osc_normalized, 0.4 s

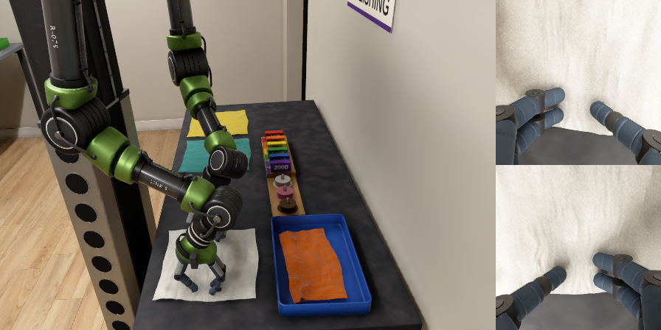R 236 -245 17, 2 1 -100, 98 19 2, 26, tips 0 -21 144, 12 23 146, -12 22 146. L 199 -63 16, 2 0 -100, -98 -19 -2, 25, tips 0 21 144, 12 -22 146, -12 -22 146. Base. Camera 511 -878 737, -20 84 -50, 98 21 -5

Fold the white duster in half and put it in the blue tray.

[-0.023, -0.003, 0.002, 0.000, 0.000, 0.000, 0.72, 0.000, 0.088, -0.024, 0.000, -0.057, -0.014, 0.000, -0.061, -0.015, -0.022, -0.005, 0.001, 0.000, 0.000, 0.000, 0.72, 0.000, -0.080, -0.021, 0.000, 0.066, -0.016, 0.000, 0.061, -0.016, 0.000, 0.000, 0.000]
